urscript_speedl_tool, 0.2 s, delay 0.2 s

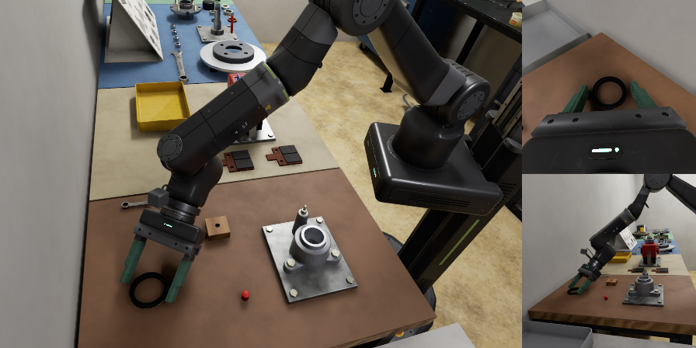R -136 564 295, -29 58 -76, -94 0 35, 78. Camera 580, 7 69 72, 99 -10 0

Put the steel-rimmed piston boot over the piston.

speedl(in_tool([0.003, 0.001, 0.002, 0.00, -0.02, 0.00]), a=5)
rq_move(167)
